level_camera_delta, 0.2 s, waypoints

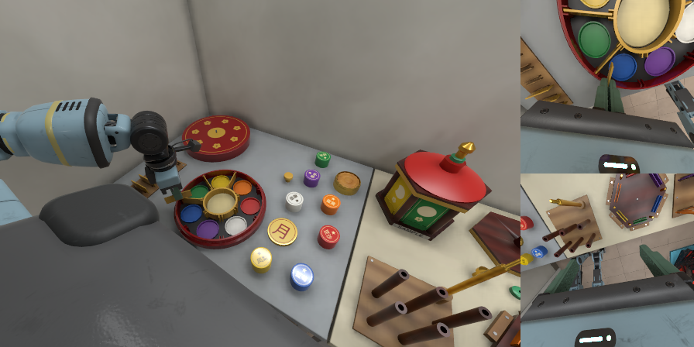R 401 258 -6, 0 100 1, 83 1 -56, 110. L -233 463 365, -1 100 1, 42 1 -91, 2. Base. Head 34 46. Camera 540, 0 72 69, 100 0 0

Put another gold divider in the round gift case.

R500500500499500500500 L550503451500458499498 B500500500 E499500
